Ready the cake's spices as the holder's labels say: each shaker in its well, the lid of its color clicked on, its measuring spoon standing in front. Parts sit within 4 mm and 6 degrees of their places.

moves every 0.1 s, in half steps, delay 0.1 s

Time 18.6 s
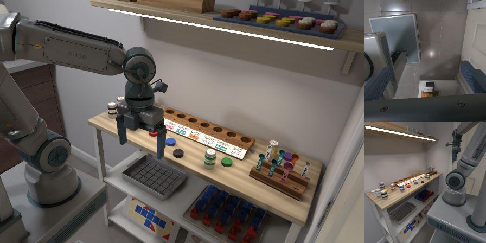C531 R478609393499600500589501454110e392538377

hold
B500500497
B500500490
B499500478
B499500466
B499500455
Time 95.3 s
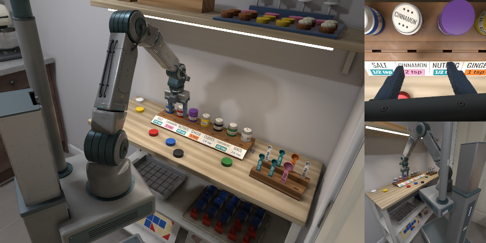C531 R499658531507599512589500454066e458545466

R407538451486490508500
R414534455487492507500
R428528461490494504500e472498500
R449520471493496501500
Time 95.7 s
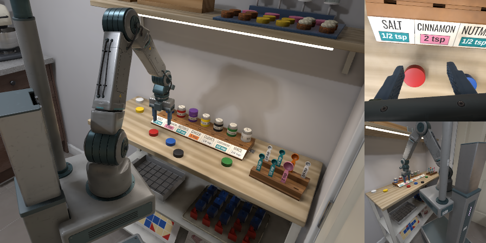C531 R480665521501600503592500460066e454543464

R468514484
R486506491499498501500
hold
hold
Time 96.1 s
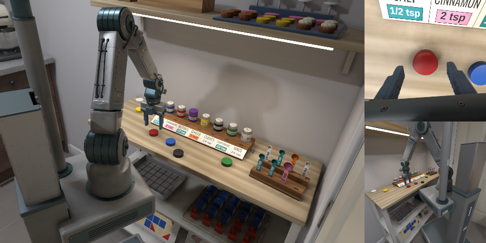C531 R473669517501600500593499462066e450543464

hold
R501524501
R501546501
R501552501
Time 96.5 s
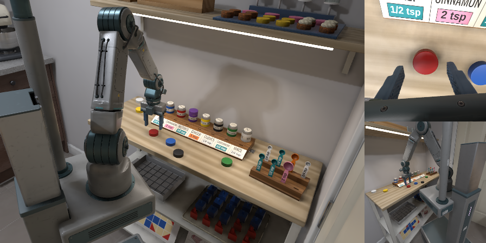C531 R473670517500600500593500462066e451543465

R500542500
R500524497
hold
hold
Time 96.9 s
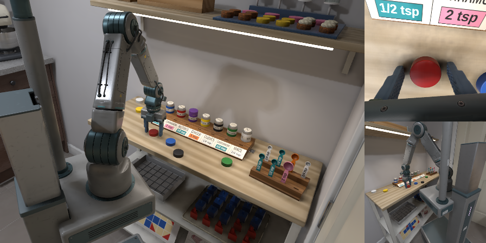C531 R473678517500600500593500462066e452547471

R500502500500500500460
R500502500500500500460
R501500499500500500460
R501500499499500499490
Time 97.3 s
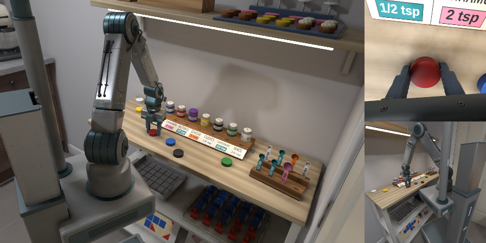C531 R473678517500600500593500462045e453547471

R501498499499500499490
R500490500500500500490
R503476503
R513462513500502500500
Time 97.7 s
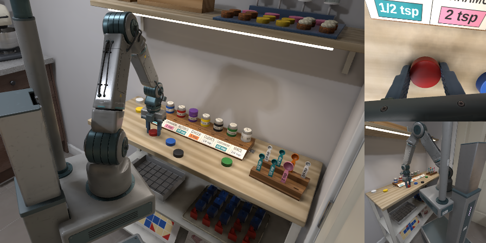C531 R473678517500600500593500462045e452547471

R527450530
R545444548500504500500
R560440561500506500500
R569438570500508500500
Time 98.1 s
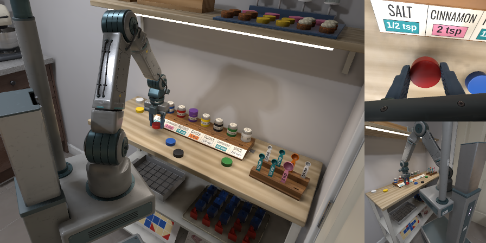C531 R478668522500600500592500461045e453545468

R570440574500506500500
R571444576501506499500
R571450576501506499500
R569466573501506499500e524538547
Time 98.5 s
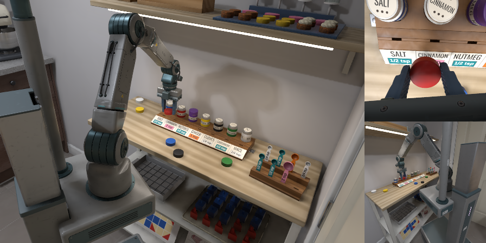C531 R492656537500600500590500457045e458549473

R562482566500506500500
R545500548
R529508530
R514508514
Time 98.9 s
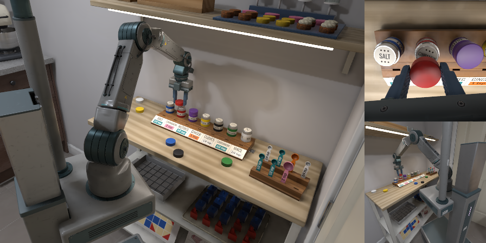C531 R504652550500600499588500453045e463557482

hold
R500500500
hold
hold
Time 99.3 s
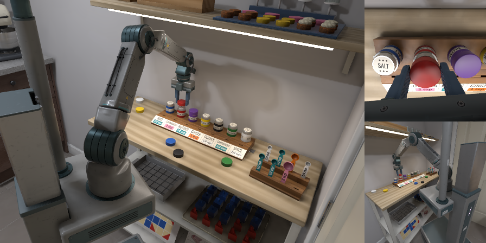C531 R506653552500600500588500453045e464558483

R500508500
R500516500
R499522499
R499522499
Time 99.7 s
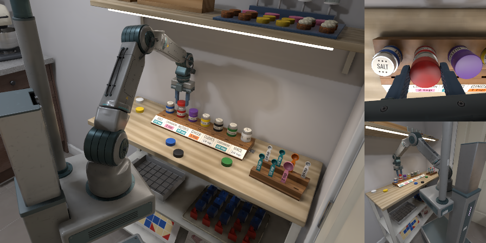C531 R505654552500600500588500453045e464559484

R500520500
R501520501
R500520500
R499520499
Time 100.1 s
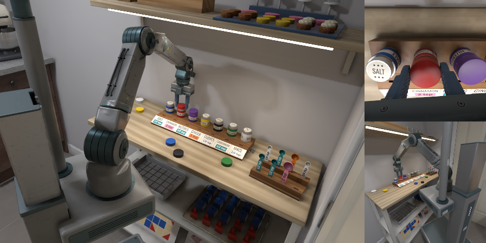C531 R505659552500600500588500453045e465560485

R500520500
R500526500
R500528500
hold
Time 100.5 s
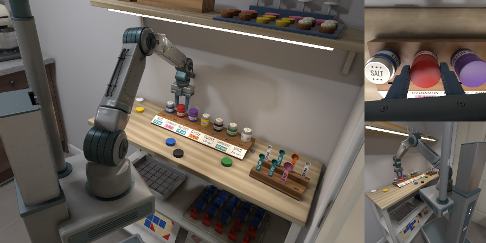C531 R505660552500600500588500453045e465561486

hold
R500514500
R499506499499500499512
R499504499
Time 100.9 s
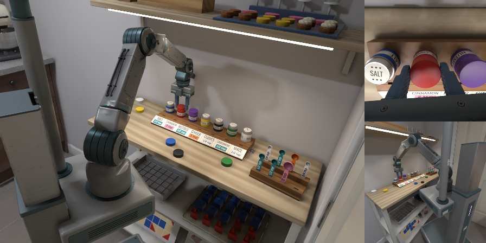C531 R505660552500600500588500453049e465561485

R500496500500500500500
hold
hold
R500494500
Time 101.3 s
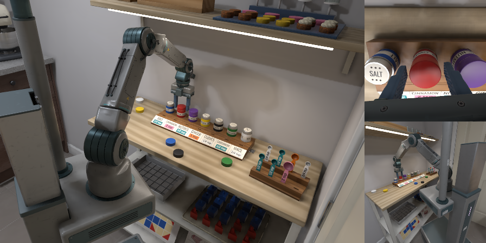C531 R505660552500600500588500453057e465561485

R500486500
R500478500
R499476499
R486474494
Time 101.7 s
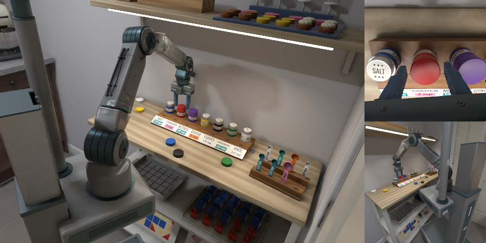C531 R505657552500600500588500453057e465560485

R472474488500498500509
R449482485500496500500
R429492488500492500500
R411500506500490500500
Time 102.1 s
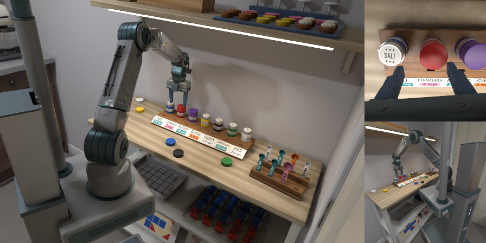C531 R498653550500600500589500455066e462556481

R402502526500490500500
R401504544500490500500
R402502552500488500500
R405502554500488500500e457522528
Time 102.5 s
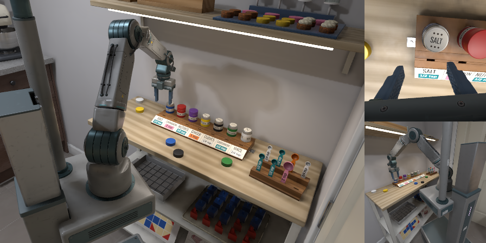C531 R479653555500600500592500462066e454554481

R406502553500488500500
R410506552500490500500
R416512549501490501500
R429524542500492500500
